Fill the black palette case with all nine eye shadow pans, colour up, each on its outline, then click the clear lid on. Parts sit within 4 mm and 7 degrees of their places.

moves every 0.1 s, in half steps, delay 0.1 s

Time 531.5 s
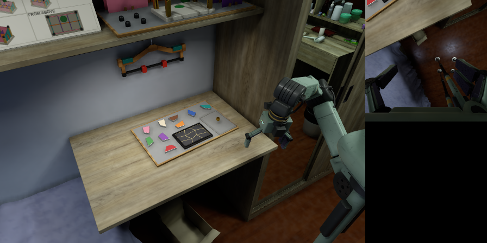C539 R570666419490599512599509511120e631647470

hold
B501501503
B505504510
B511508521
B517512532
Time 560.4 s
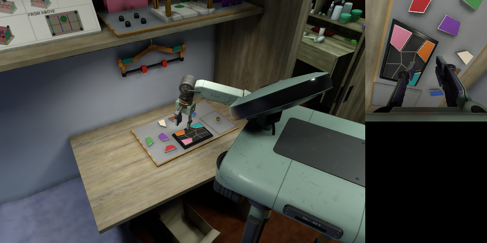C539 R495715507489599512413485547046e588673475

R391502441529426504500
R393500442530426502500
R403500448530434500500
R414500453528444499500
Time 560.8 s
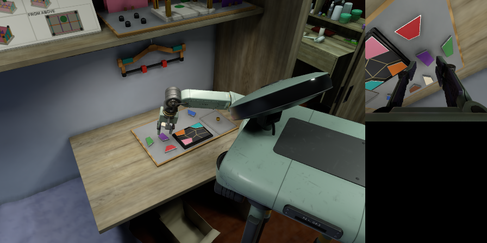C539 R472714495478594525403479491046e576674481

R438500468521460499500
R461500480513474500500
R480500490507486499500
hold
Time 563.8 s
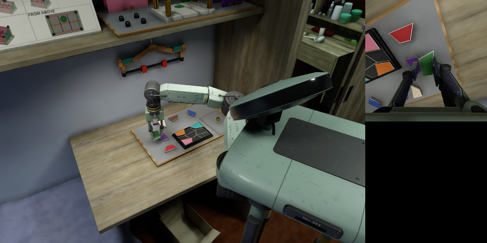C539 R467717495499600501400499493033e556670486

R616498515498576499500
R616498515499578497500
R618498516498578499500
R616498515498576499500
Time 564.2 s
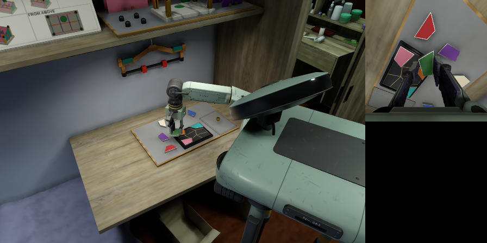C539 R492716499500600500412499548033e579667478

R616500515498576499500
R600500511499566497500
R582502511501556498500
R554512508501538498500
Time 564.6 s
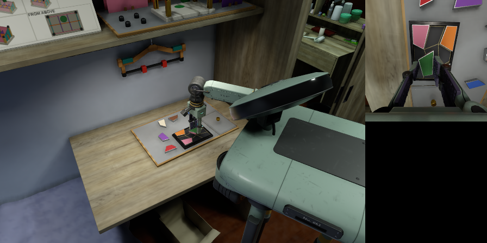C539 R516716501499600500449500586033e598666465

R529520504500520500500
R511518501
hold
hold
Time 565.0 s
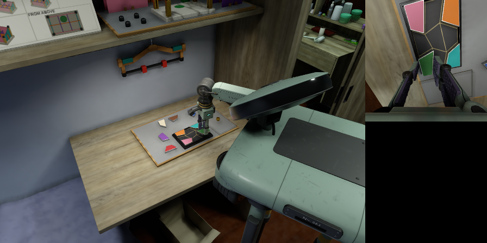C539 R524719503500600500467500594033e603666460

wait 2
R499500502
R501504503
R500508500
R501510498
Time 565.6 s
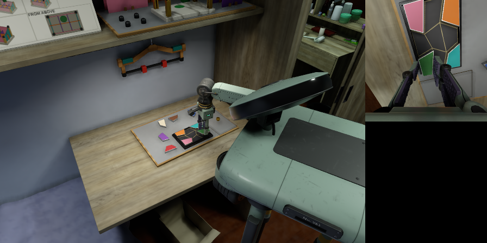C539 R524720503500600500466500594033e603666460

R500512500
R500512500
R503512499
R505508498
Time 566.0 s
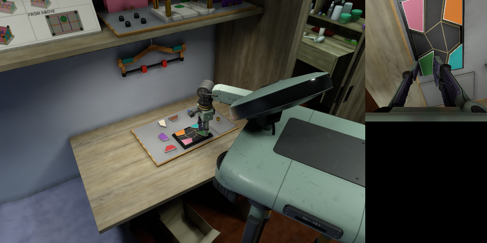C539 R524722503500600500466500594033e604667460

R504504500
hold
hold
hold
R500500500500500500510
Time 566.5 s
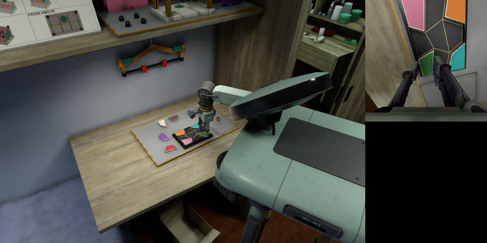C539 R525723503500600500466500594033e604668460

R500500500500500500507
hold
hold
hold
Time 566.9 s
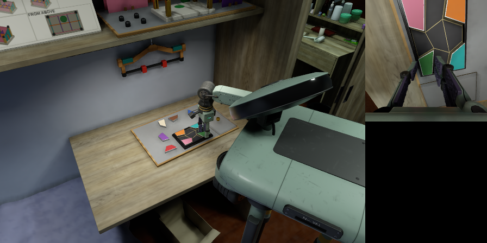C539 R525723503500600500466500594040e604668460

hold
R500480500
R495460504502500501503
R473456522510496503500
R444468543517494507505e468480522
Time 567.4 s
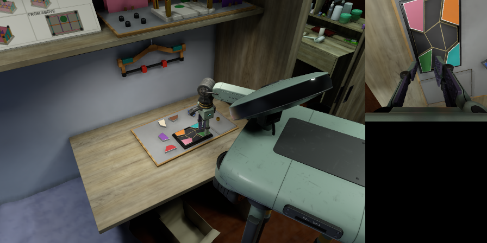C539 R524718503499600502466498594041e604666460

R422482559525490508500
R417494565528490510500
R415500568530490511500
R415502568530490511504
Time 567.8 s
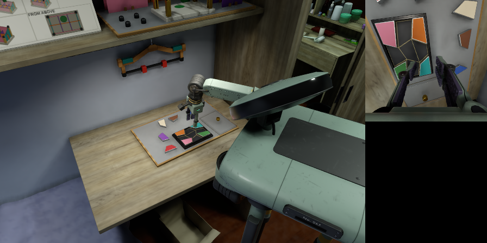C539 R507714516492598519461479590045e595664466

R419502564531490509500
R426502556529492509500
R444502543521494507500
R462502530515496506500
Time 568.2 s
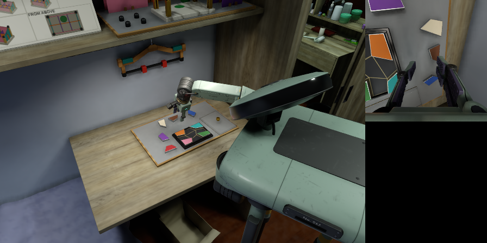C539 R491715529485591538457460581049e586665473

R481502515
hold
hold
R502500501
R501500503498500499500
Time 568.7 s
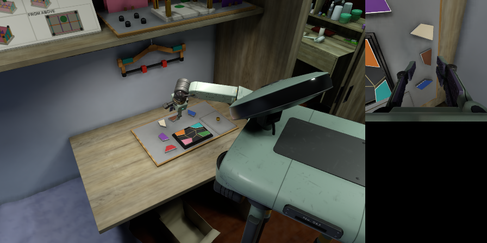C539 R487715532483589542457455578049e583665475

R498506508488500496500
R494514515476500490500
R487522525457500482500
R487528529448500478500
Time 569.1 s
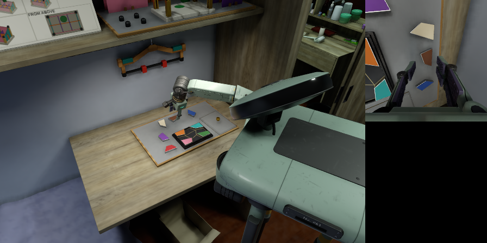C539 R487716533486593534455464582049e579666478

R487532525454498481500
R491532518469498486500
R495528509486500493500
R499524502496502498483
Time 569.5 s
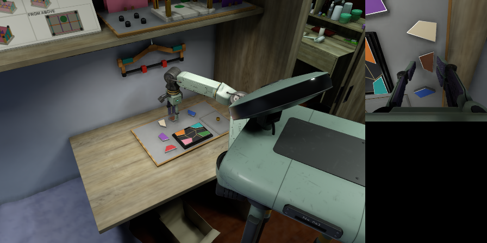C539 R484723538499600502452498587049e559671486

R502516501
hold
hold
hold
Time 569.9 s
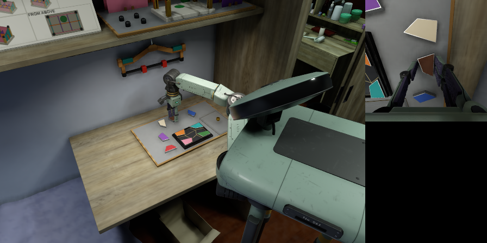C539 R484726539500600500452500588036e558673486

hold
R500500500500500500494
hold
hold
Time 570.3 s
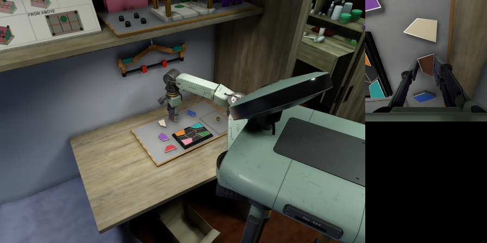C539 R484726539500600500452500588036e558673486

hold
hold
R500474500
R502452496500508500500
R512452481500536500500
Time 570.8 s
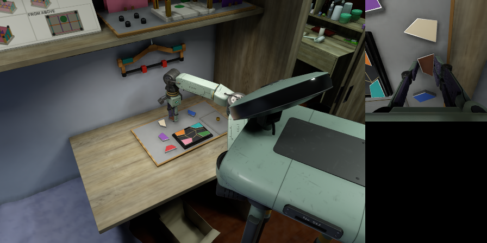C539 R485724539500600500452500588036e558672486

R523468469500566500500
R529484461500582500500
R529494457498590499500
R529500457498590499500e541484481
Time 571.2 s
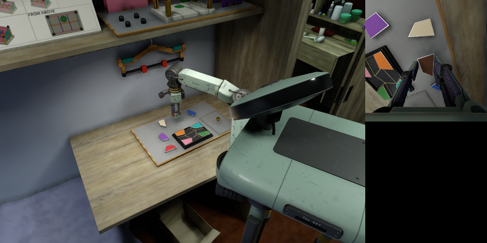C539 R489717533500600501492499600036e564665483

R531500458497592501500e544498485
R530500459499592502500e544498485
R528500458498592499500e543506486
R529498457498590499500e541500483
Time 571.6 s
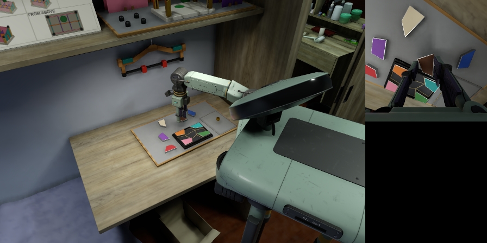C539 R495717524500600501556500583036e573663479

R529500457498592499500e541504483
R529498457500592500500e539504482
R529498457500594500500e540492476
R531498458498592499500e539498477
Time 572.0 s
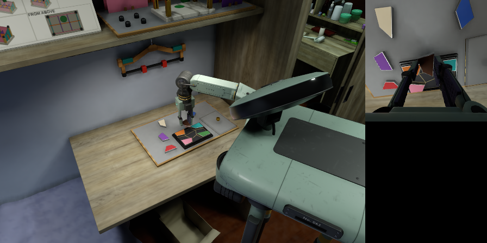C539 R501717515500600501595500531036e582664475

R531498458497592501500e536500478
R529500457497594501500e537500476
R528500458500590500500e534502477
R528500458500590500500e532496474
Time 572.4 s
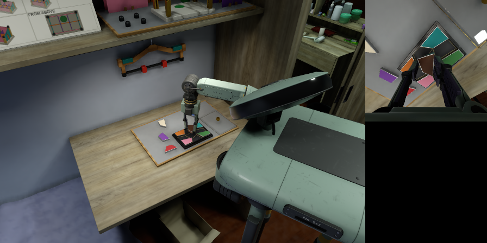C539 R508716505500600500593500464036e590663470

R528502463498584499500e531510480
R520510474498558499500e522518491
R510522485498532499500
R504518493498514499500
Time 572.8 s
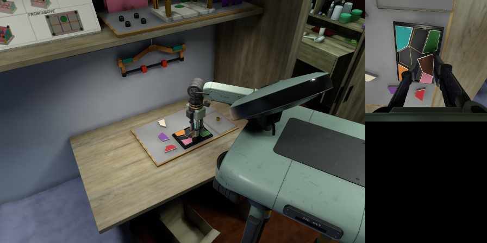C539 R513717498500600500559500419036e597665465

hold
hold
hold
R499500502
R499502502
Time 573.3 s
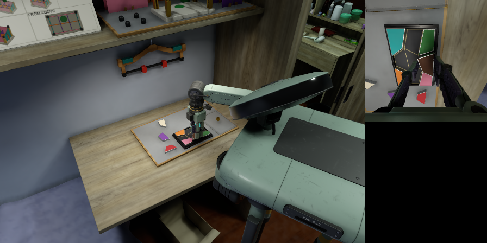C539 R514719497500600500554499416036e598665465

R500506500
R500510500
R500512500
R500514500
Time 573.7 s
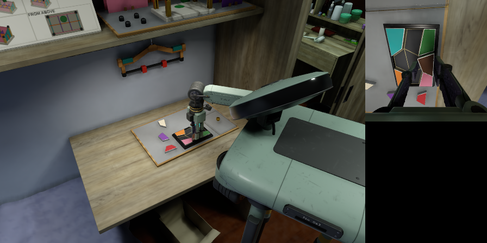C539 R513721497500600500554500416036e598666465

R501512498
R502508496
hold
hold
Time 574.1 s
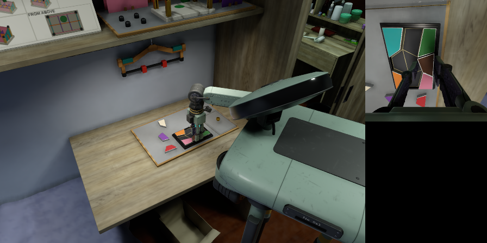C539 R514723497500600500554500416036e598667466

R500500500
hold
R500500500500500500510
R500500500500500500507
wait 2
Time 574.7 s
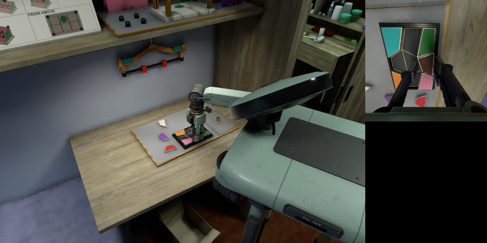C539 R514723497500600500554500416040e598667465

hold
hold
R500476500502498501500
R499456506502492501500
R500456527509468500500
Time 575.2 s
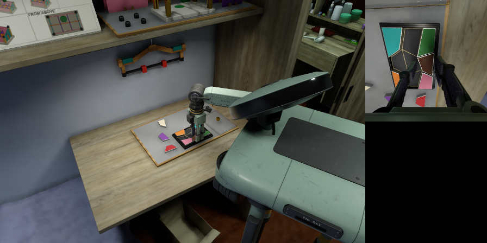C539 R514721497500600500554500416043e598666465

R497472550515440501500
R495486563519422498500
R495496567521418495500
R495500570522416493500
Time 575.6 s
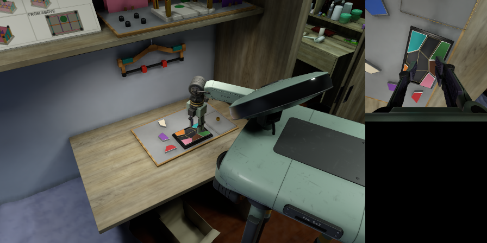C539 R513715506498600509582507443043e597667467

R495502570523414490503
R495502570525414486500
R495502570526414484500
R496500568527418483500
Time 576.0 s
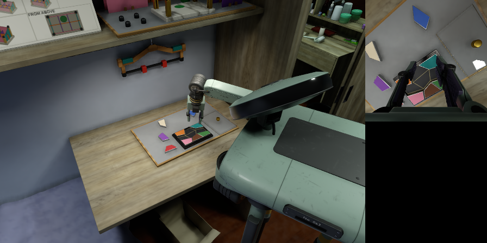C539 R512715520495597523600504503046e596672470

R495500570527416478500
R495500567528420476500
R495502561526430475500
R498502546522446480500
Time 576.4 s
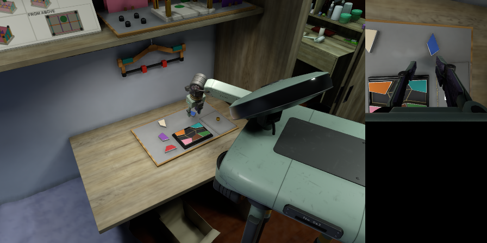C539 R511715535492593537580484558046e595675471

R497500532515464485500
R499500515508482493500
hold
hold
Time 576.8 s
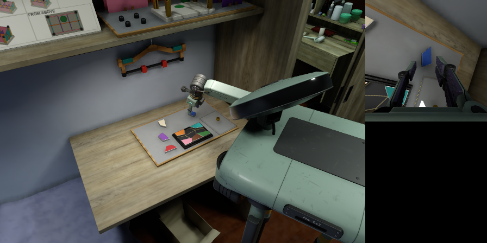C539 R511715542490589545557469576046e594676472

hold
R498506508486500497500
R495514518471502494500
R494522529455502490500
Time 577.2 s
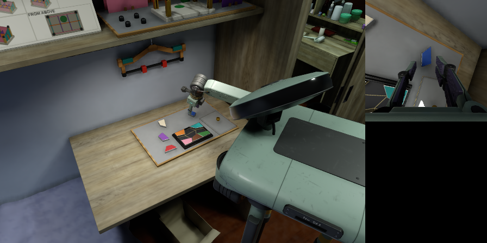C539 R511715543491591541557471577046e593676472

R492528532446502488500
R492530528452502489500
R494530520468502492500
R497528510484500496500
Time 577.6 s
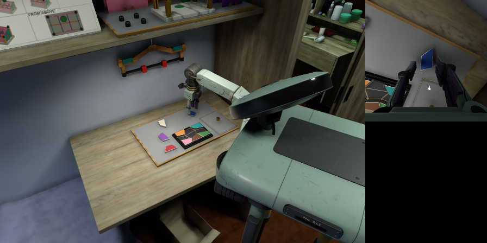C539 R509721549498600507557495582046e574676483

R501524503496500498483
R500516500
hold
R500500500500500500500
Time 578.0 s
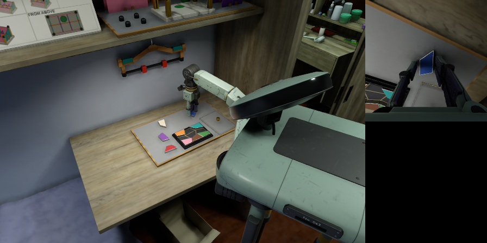C539 R509726550500600500557500582039e570679485

hold
hold
R500500500500500500494
hold
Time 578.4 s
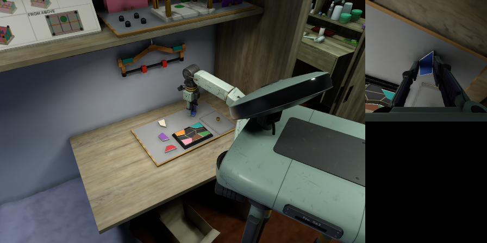C539 R509726550500600500557500582032e570679485

hold
hold
hold
R500478500500502500500
R500456496500508500500
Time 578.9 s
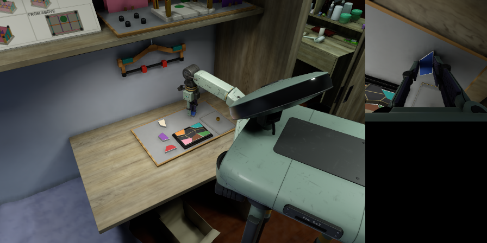C539 R509726550500600500557500582032e570679485

R495452475500530500500
R489464452500556500500
R488480437500574500500
R487492430500582500500e532490485
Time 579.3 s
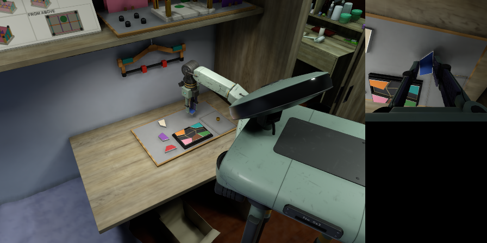C539 R507717543500600501578500562032e572674483

R485498429497586501500e531490484
R485500429497586501500e527484483
R485500429497586501500
R486500427499586502500
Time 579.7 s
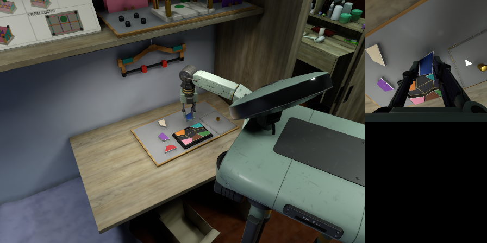C539 R504717528500600501600500505032e578671479

R486498427498588499500
R485498429498586499500
R483500428497588501500e513478484
R485500429499586502500e514496491
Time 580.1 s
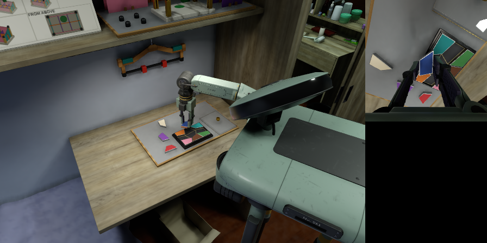C539 R501716513501600501583500444032e582664475

R488498433500580500500e512492490
R487502439498574499500e505494494
R491512457497554501500e505514503
R496520478497530501500e505524507
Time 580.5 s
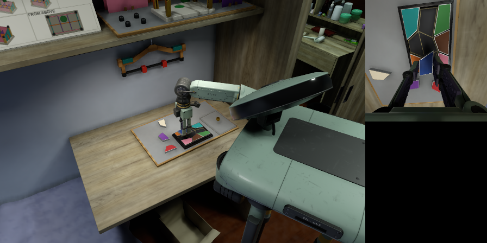C539 R498717499500600500540500408032e584662473

R499516493
R498506499500502500500
hold
hold
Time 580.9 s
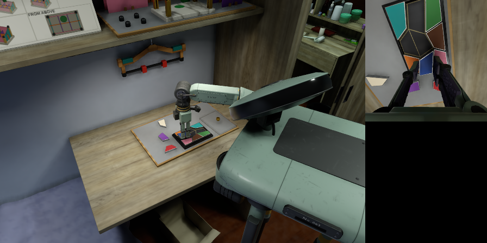C539 R498719497500600500532500405032e585665474

R500502500
R501504498
R501508498
R500510500
R500510500
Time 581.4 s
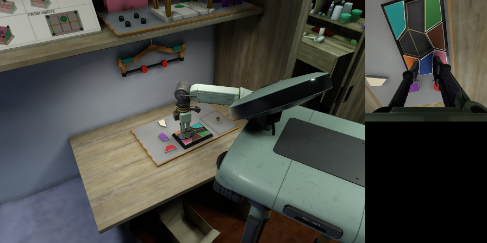C539 R498720497500600500532500405032e585665474

R500510500
R498506499
R498504499
R498502499
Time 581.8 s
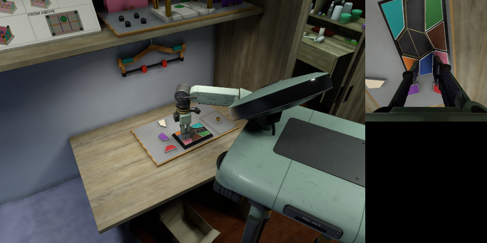C539 R498722497500600500532500405032e585666474

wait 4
R498498499
hold
hold
hold
R498500499500500500510
R498500499500500500507
